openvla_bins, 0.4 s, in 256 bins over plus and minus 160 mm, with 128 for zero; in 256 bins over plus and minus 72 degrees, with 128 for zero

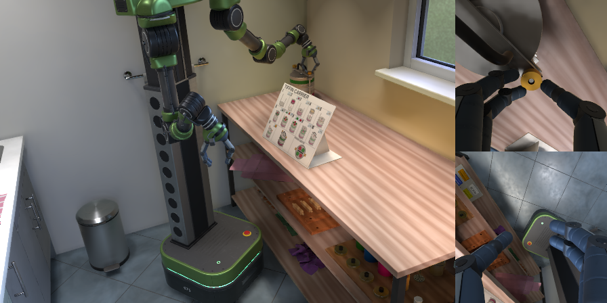R -35 35 1592, 8 89 45, -100 6 6, 48, tips 0 -33 146, 12 32 146, -12 32 147. L 486 -480 2563, 9 89 45, 89 13 -43, 22, tips 0 21 145, 12 -24 147, -12 -13 145. Base. Camera 1762, -9 -89 -45

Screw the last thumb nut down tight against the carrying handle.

128 128 128 128 128 128 98 128 128 128 128 128 128 128 128 128 117 98 104 128 128 128 48 128 129 129 128 130 128 128 122 130 128 128 128
